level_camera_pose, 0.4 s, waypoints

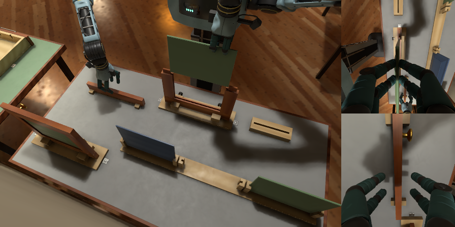R -336 811 659, 0 100 0, 38 0 93, 48, tips 19 -32 131, 19 32 131, -19 32 131, -19 -32 131. L 128 497 536, -1 100 4, -39 3 -92, 0, tips 18 6 130, 19 -9 131, -19 -8 131, -19 7 130. Base. Camera 910, -5 85 52, 100 6 0
R416703415500600500538500593048t500500500i500500500m500500500r500500500 L532624384499600504461503408000t500500500i500500500m500500500r500500500 B500500500

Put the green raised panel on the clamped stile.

Ri500499501m500499501r500501501 L532627384499600504461503408000t500470479i500543460m500544460r500459463
